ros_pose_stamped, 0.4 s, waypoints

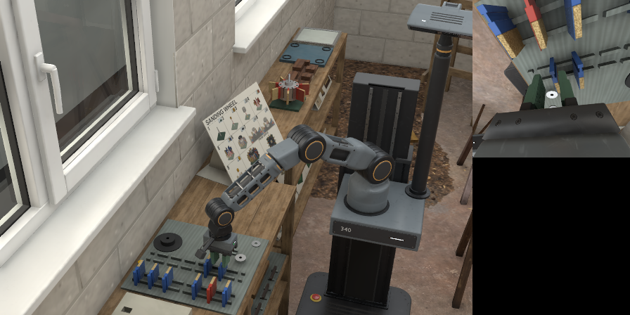R 470 -402 99, 0 0 -100, -12 -99 0, 27. Base. Camera 1916 113 1437, -81 -26 -53, -31 95 0
pose: {position: {x: 0.4705, y: -0.4017, z: 0.0986}, orientation: {x: -0.998, y: 0.058, z: 0.002, w: 0.001}}
gripper: {position: 0.0265}
base: {forward: 0.0000, left: 0.0000, turn_left: 0.000}

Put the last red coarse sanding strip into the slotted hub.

pose: {position: {x: 0.5399, y: -0.4042, z: 0.0874}, orientation: {x: -1.000, y: 0.008, z: 0.001, w: 0.000}}
base: {forward: 0.0001, left: 0.0000, turn_left: 0.000}
